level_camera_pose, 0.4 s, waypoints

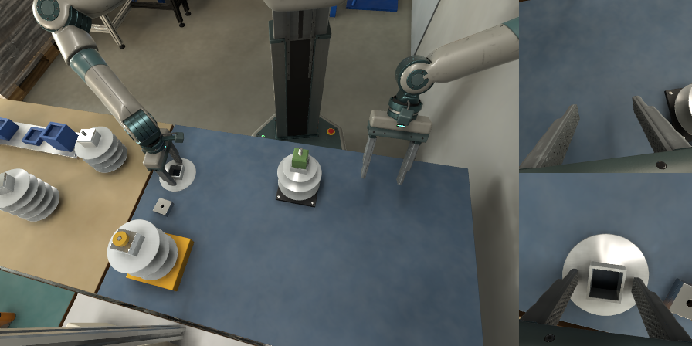R -379 849 468, 0 100 0, -11 0 -99, 80. L 256 695 342, -12 87 -49, -97 0 24, 80. Camera 875, -9 88 46, 100 10 0
R405712367500600500489500401080 L564674335488587451403500524080

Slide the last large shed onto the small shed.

R405712367500600500489500401040
